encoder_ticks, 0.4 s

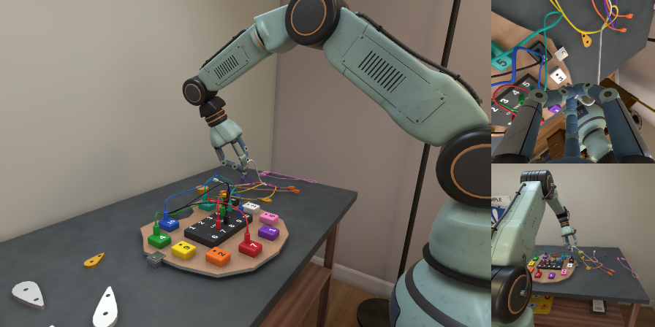R joints 2 35 74 -18 82 154, 483 -98 905, -37 -30 -88, -77 -42 47, 2, tips 0 -6 144, 10 3 144, -10 3 144. Torso joints 189. Base. Camera 34 569 1143, 53 -80 -27, -83 -56 3
2071,2450,2891,1840,2986,3801,2,0,-6,144,10,3,144,-10,3,144,189,0,0,2048

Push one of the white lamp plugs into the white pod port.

2044,2513,2891,1814,3008,3822,16,0,8,135,-20,-6,122,20,-6,122,189,0,0,2048
